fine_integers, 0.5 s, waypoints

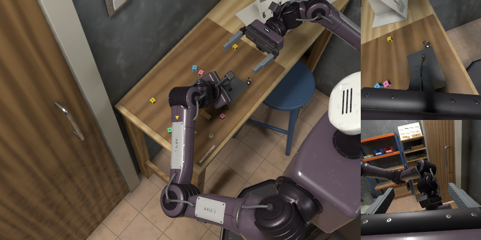R 428 -120 310, 14 99 -7, 98 -15 -12, 110. L 462 -124 95, -1 -70 -71, -90 32 -31, 2. Base. Camera 110 508 1361, 28 -31 -91, -77 -64 -2
42755,-12013,31037,-14160,-10908,-11945,11000,46246,-12377,9478,13590,-21928,8993,227,0,0,0

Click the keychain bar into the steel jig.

42752,-12019,31042,-14159,-10922,-11952,11000,45982,-14386,8819,17502,-17751,7250,0,-3,-4,2
